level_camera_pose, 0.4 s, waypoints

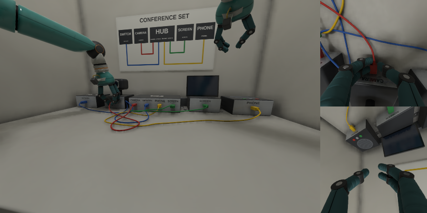R 264 -138 428, 48 63 62, -79 0 61, 20, tips 0 -19 145, 12 18 147, -12 18 147. L -247 91 533, 11 98 16, -98 9 15, 9, tips 0 15 145, 12 -8 146, -12 -14 146. Base. Head 28 12. Camera 983, 0 21 98, 100 0 0
R566465357548563562421500561020t500500500i500500500m500500500 L438523383511598516402509515009t500500500i500500500m500500500 B500500500 E500500

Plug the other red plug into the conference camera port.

R566466357548563562421500561020 L438523384512598517402509515029t500508501i500485501m500492500
